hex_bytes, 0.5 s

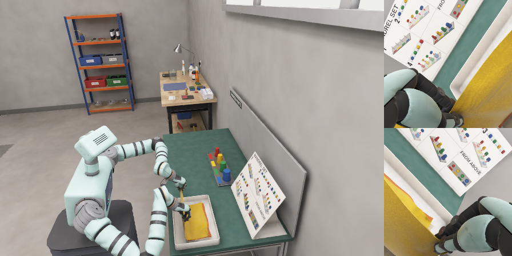R -82 978 933, -1 100 0, 99 0 12, 0, tips 12 35 106, 19 41 105, 3 42 106. L -106 978 1152, -3 98 19, -99 0 -12, 0, tips 13 -33 105, 18 -42 105, 3 -41 106. Base. Camera 1131, -2 45 89, 100 4 0

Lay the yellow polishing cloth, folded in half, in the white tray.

7FA7878CA7E27EE7FFFF28008008008008008008008008008268948CC7F87E3804FFF800800800800800800800800800800800800
